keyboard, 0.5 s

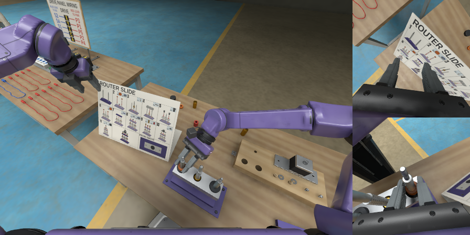R 21 488 181, -58 64 -51, -66 0 75, 27. L -331 321 419, -6 94 34, 98 0 18, 51. Base. Head 0 50. Camera 635, 0 77 64, 100 0 0

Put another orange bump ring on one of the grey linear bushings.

R> z15
